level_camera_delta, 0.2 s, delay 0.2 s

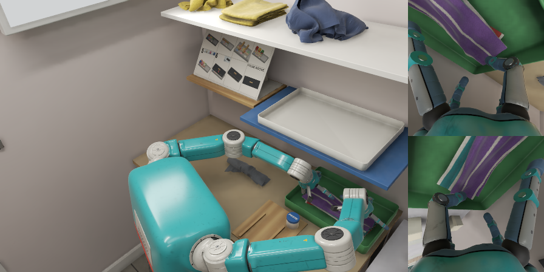R 526 1046 861, 43 82 39, 68 -57 46, 48, tips 0 -31 123, 94 0 111, 0 31 123, -95 0 110. L 377 1042 1015, 44 81 40, -66 59 -47, 47, tips 0 30 123, 96 0 108, 0 -30 123, -92 0 112. Base. Camera 1153, -5 59 80, 100 8 0

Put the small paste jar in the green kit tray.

R488491490506499493501t500500500i503500497m500501500r498500498 L488491489505500495501t500500500i500500500m500500500r496500496
